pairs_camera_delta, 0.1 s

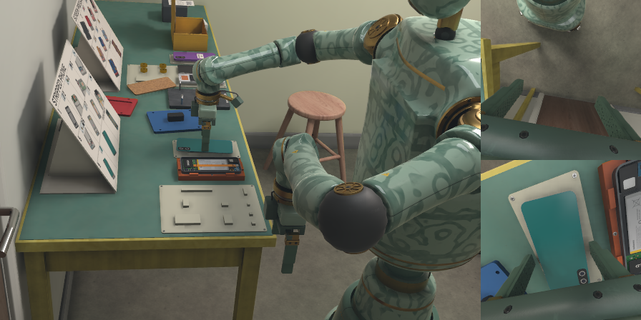R -101 -60 1715, -9 86 50, 6 51 -86, 84. L 83 173 1179, -9 86 50, 11 51 -85, 110. Base. Camera 859, 9 -86 -51

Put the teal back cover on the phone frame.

R: position x=-1 y=+5 z=+3 rotation rx=+0.0 ry=-0.1 rz=-0.1 | L: position x=+0 y=+0 z=+0 | base forward=+0 left=+0 turn_left=+0.0
